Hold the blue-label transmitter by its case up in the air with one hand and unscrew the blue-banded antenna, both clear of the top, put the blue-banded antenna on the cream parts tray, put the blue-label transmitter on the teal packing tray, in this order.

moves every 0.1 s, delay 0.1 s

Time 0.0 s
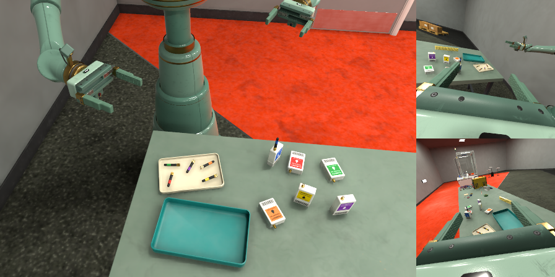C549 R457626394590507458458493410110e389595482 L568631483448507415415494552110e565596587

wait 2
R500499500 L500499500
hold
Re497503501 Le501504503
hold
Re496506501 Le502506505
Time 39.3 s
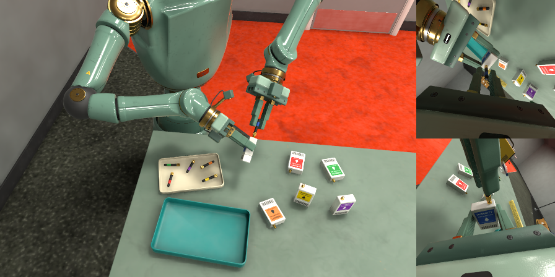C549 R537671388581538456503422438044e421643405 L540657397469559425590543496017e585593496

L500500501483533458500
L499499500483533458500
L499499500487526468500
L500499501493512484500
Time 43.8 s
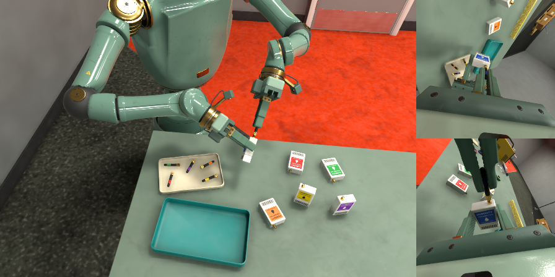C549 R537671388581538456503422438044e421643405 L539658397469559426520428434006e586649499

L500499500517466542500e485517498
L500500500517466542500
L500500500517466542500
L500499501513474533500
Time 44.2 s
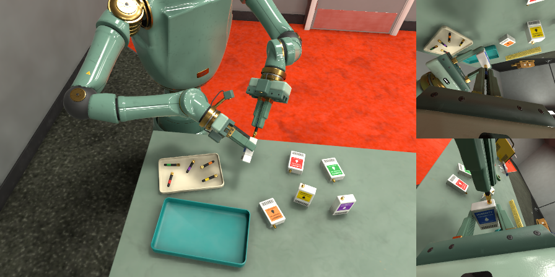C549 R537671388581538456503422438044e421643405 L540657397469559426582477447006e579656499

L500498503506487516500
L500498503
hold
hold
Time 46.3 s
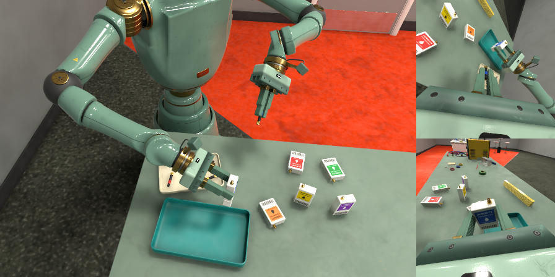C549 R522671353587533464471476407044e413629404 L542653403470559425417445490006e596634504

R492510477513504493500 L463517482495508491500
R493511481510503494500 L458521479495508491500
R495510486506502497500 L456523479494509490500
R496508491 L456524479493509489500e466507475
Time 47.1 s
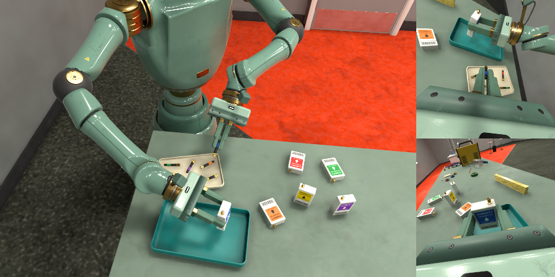C549 R517677339589530465464499407044e421626402 L510671386467557425406479525006e572638485

L467527486493509489500
L475523489494508490500
L483517493496505494500
L489511496498502498500
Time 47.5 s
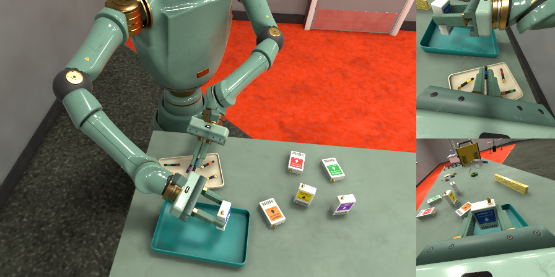C549 R517677339589530465464499407044e421626402 L496683380466555424408497539006e556642480

L494506499
hold
hold
hold
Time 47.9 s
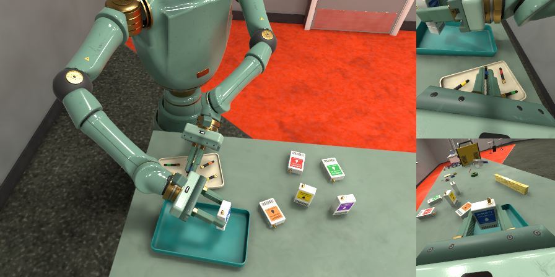C549 R517677339589530465464499407044e421626402 L493686378465554423409500541006e552644480

L501510500500501500500
L501519501
L501518501500501500500
L501512501
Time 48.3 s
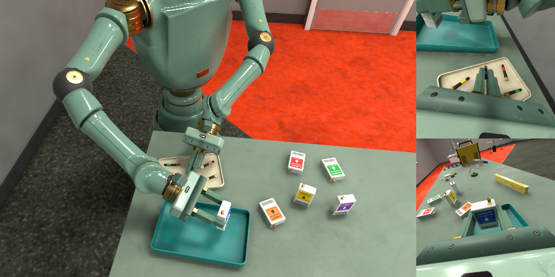C549 R517677339589530465464499407044e421626402 L494691379465554424409500542006e550646480

L500506501
hold
hold
hold
L500500501500501500511
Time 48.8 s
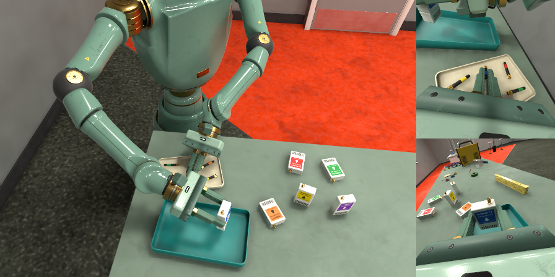C549 R517677339589530465464499407044e421626402 L494693379464554424409500542006e549648481

hold
hold
L500499500
L500494501501500499500
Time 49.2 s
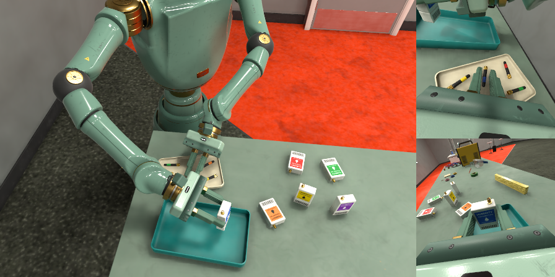C549 R517677339589530465464499407044e421626402 L494694379464554424410500543017e550648481

L500486502502500499500
R500504500 L502476507504500498500
R499512499501500500500 L504468514507500497500e520470495
R499519498 L505465522509500496500e524463496
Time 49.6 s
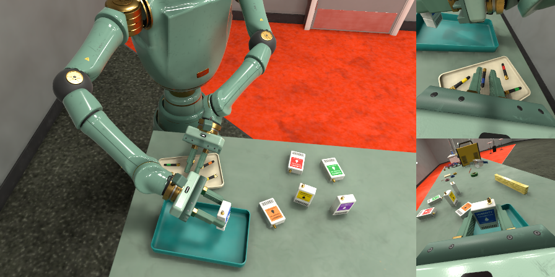C549 R517678339589530465464499407044e421627402 L494688380465557426410500543017e552643480

R499521498 L507466528509500495500
R500518500 L508470532509500496500
R500512501 L508472535508500496500
R500506501 L507476534507500497500
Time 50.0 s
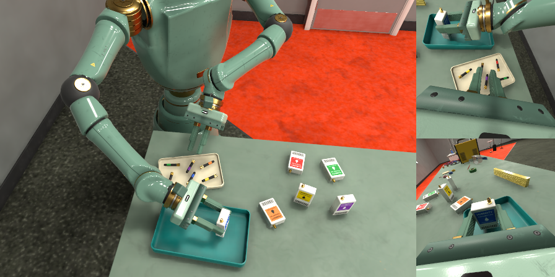C549 R517686338589530466464500407044e424632402 L497674390469568433410500543017e563629479

L507481529506500498500
L505489519504500498500
R499500500500500501500 L502495510
hold
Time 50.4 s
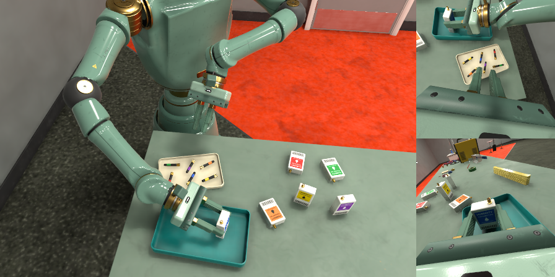C549 R517687338589530465464500407044e425633402 L500666402471574439410500543017e571620482

hold
L499499500
R500500501
hold
L500499500
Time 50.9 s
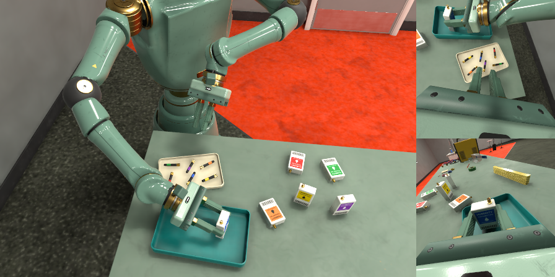C549 R517687338589531465464500407044e425633402 L500666403472574439410501543017e571619482

hold
L499499500
hold
hold
R500500500500500500525
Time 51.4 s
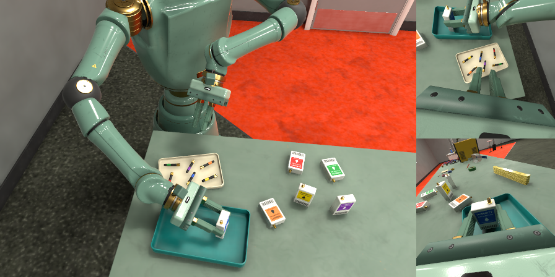C549 R517687338589531465464500407044e425633402 L500666403472574439410501543017e570619481

hold
hold
hold
R499498501
R493492504500500501500
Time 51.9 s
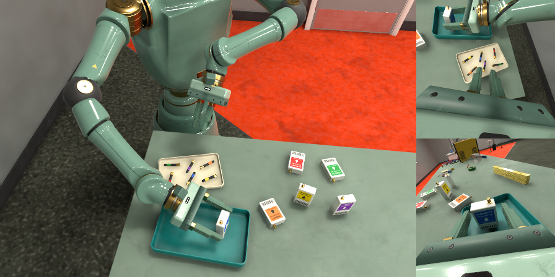C549 R517688338589531465464500407069e425633402 L500666403472574439410501543017e570619481

R486485507501499503500
R480479512502496508500
R476476516503494513500
R474475518504493516500
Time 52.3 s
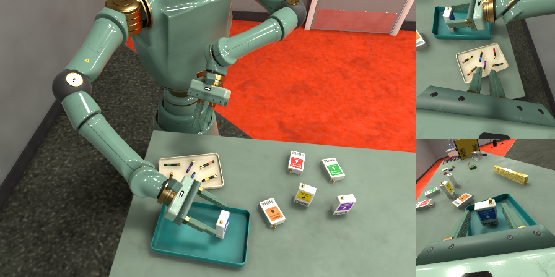C549 R512683341587536468466499406069e419625402 L500666403472574439410501543017e570619481

R473476519505493517500e488449507
R476479518505494515500e485467510
R479483517504494513500e482483510
R482485515503495512500e484490509
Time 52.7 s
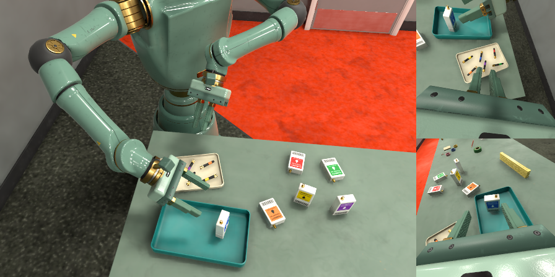C549 R501673349580556478475499403069e412607405 L500666403472574439410500543017e570619482

R485486514503495512500e488492507
R488489512503496510500e491494506
R493493508502498506500
R497498503
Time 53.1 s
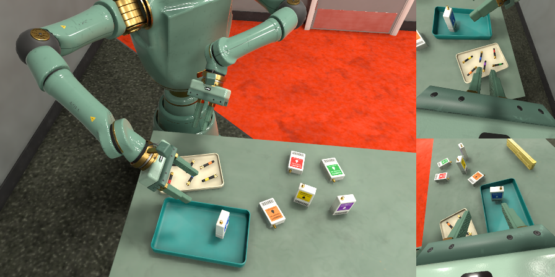C549 R495667355572568486482499402069e406603409 L500666403472574439410501543017e570619482

hold
hold
hold
hold
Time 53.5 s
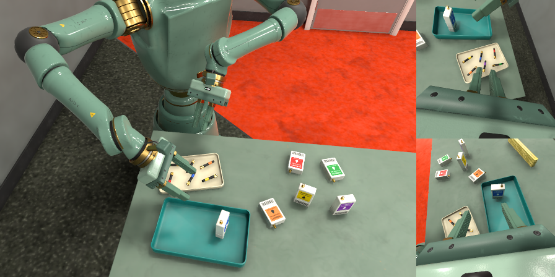C549 R494667355570570487482500402069e406603409 L500666403472574439410501543017e570619481

hold
hold
hold
hold
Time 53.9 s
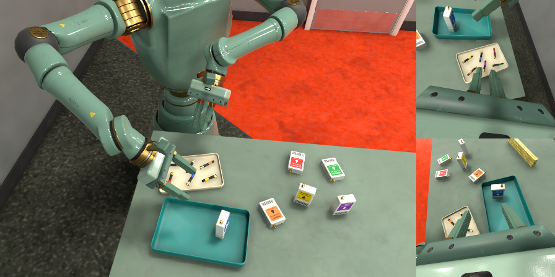C549 R494667355570570487482500402069e406603409 L500666403472574439410501543017e570619481

hold
hold
hold
hold
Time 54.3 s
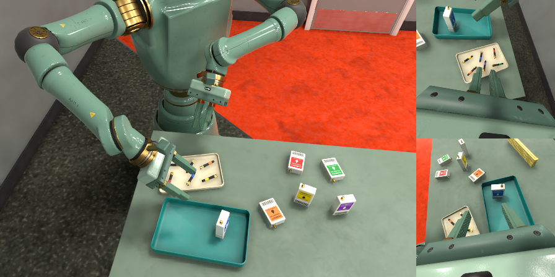C549 R494667355570570487482500402069e406603409 L500666403472574439410501543017e570619481

done
